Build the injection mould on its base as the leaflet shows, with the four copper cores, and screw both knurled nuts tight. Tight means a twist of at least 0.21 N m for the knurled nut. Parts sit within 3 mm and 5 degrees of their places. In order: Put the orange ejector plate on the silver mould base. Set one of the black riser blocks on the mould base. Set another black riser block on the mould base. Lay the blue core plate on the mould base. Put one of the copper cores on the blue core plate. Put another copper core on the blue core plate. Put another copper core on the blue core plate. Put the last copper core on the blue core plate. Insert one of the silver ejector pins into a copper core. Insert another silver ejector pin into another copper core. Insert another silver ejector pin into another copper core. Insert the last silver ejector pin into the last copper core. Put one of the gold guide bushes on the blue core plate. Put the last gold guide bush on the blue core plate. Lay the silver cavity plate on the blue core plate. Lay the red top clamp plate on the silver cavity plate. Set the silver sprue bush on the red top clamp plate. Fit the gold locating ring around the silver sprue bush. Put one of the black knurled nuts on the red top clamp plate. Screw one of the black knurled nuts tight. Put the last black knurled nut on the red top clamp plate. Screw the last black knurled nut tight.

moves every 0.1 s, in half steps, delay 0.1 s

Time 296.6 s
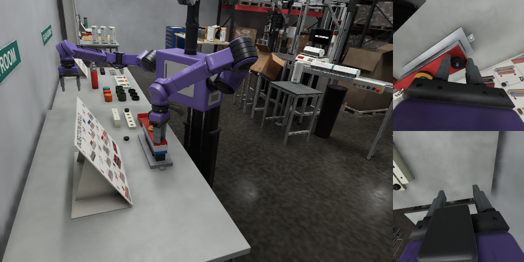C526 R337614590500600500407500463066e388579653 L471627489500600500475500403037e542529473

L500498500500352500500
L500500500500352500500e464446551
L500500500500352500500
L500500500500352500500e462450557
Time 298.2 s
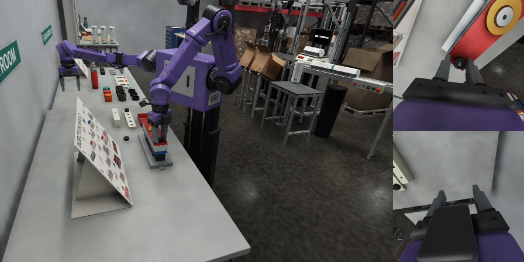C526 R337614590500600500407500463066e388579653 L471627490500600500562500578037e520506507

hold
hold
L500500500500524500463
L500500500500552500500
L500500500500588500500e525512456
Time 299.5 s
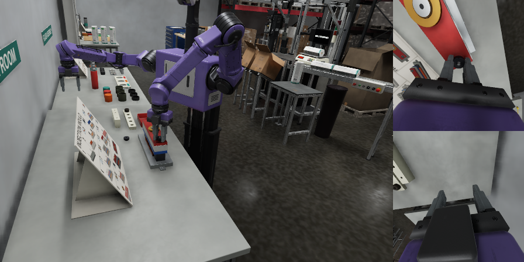C526 R337614590500600500407500463066e388579653 L471627490500600499592499460025e531513489

L502500499500650500500
L502500496501650502500
L502500496501648502500e539560447
L502500496500648500500
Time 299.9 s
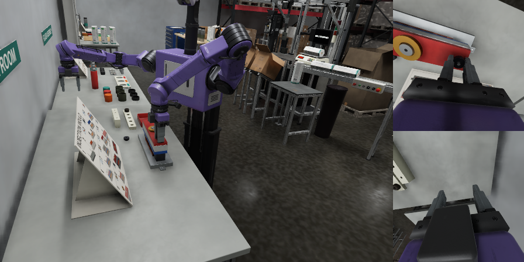C526 R337614590500600500407500463066e388579653 L471627490500600500537500407025e537521480

L503500495500648500500e531560456
L503500495500648500500
L503500495500648500500e528558464
L502500493500650500500
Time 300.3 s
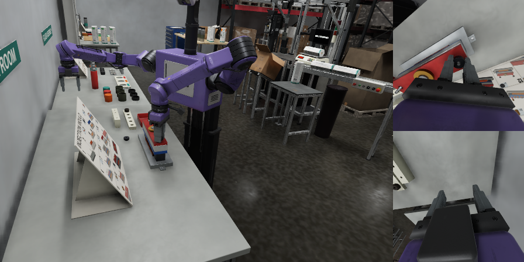C526 R337614590500600500407500463066e388579653 L471627490500600500461500408025e542530473

L502500493500650500500
L502500493500650500500e519550476
L501500492498648501500
L501500492498648501500
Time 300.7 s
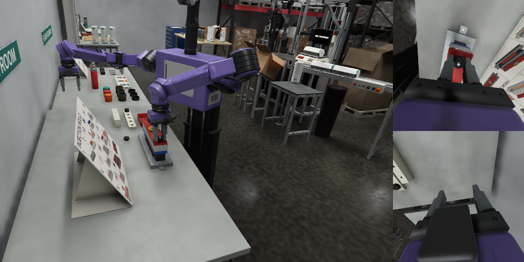C526 R337614590500600500407500463066e388579653 L471627491500600501407500463025e545538469

L501500492498648501500e514546483
L500500490498648501500
L500500490498650501500
L498500491500650503500e511542488
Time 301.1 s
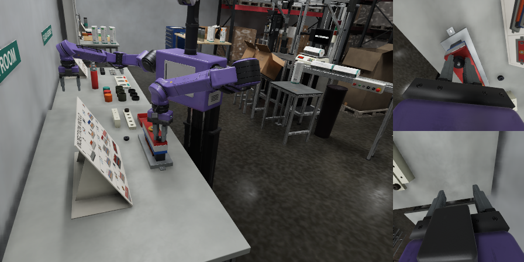C526 R337614590500600500407500463066e388579653 L472627491500600500412500547025e547546465

L498500491500650503500e514542489
L498500491501648502500e510542490
L496500493501648502500e508540491
L496500493500648500500e508538491
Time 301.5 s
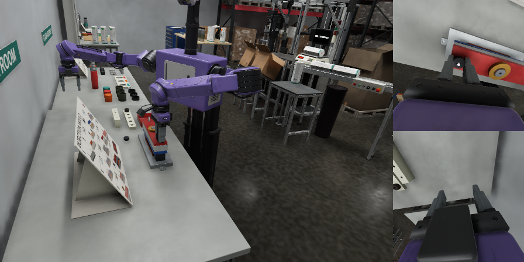C526 R337614590500600500407500463066e388579653 L472627490500600500471500596025e549552464

L496500493500646500500
L496500495501630502500
L496500495501606502500
L496500495501570502500
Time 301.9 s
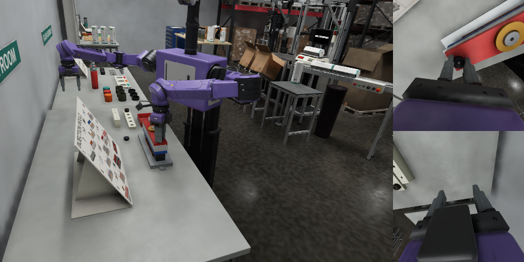C526 R337614590500600500407500463066e388579653 L472627490501600500543500590025e549557463

hold
hold
hold
hold
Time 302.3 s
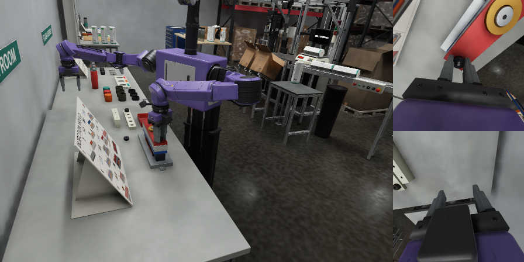C526 R337614590500600500407500463066e388579653 L472627490501600500563499578025e550558463

hold
L499500498500500500500
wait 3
L497500497500476500515
L497500497500448500512
